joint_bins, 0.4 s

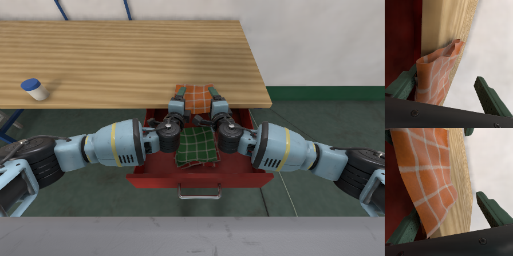R joints 81 29 -83 99 -22 -59 0, 636 -71 829, 95 18 -24, 24 2 97, 87. L joints 85 23 -89 95 -20 -64 3, 639 36 825, 95 -16 -25, 25 -4 97, 88. Torso joints 383. Base. Head 0 55. Camera 195 0 1275, 57 0 -82, 0 -100 0

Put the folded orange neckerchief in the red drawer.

126 128 128 128 126 128 129 138 128 128 125 128 126 127 131 138 128 128 128 128 128 128
